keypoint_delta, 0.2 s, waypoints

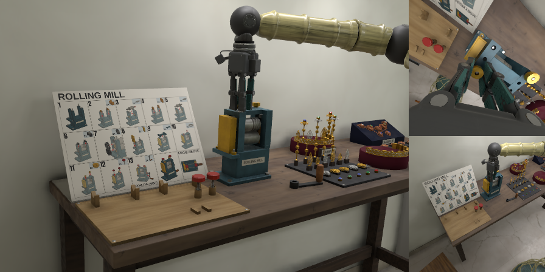R 114 170 1216, 0 100 0, 61 0 79, 22. Base. Camera 400, 1 22 98, 100 -4 0

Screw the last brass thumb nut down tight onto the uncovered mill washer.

R500501500507499524493499476 B500500500
